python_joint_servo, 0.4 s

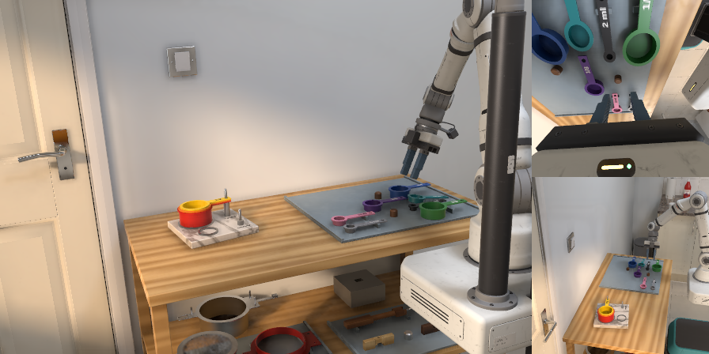R joints 16 13 123 28 55 -126, 450 -22 131, -1 41 -91, -100 -2 0, 36. Torso joints 404. Base. Camera -833 854 571, 91 -32 -27, -34 -94 -6
arm.servo_j([0.282, 0.221, 2.155, 0.496, 0.958, -2.205])
arm.gripper.move(0.036)
torso.move(0.404)
base.move(0.000, 0.000, 0.000)

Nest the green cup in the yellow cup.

arm.servo_j([0.506, 0.268, 2.178, 0.438, 0.957, -2.386])
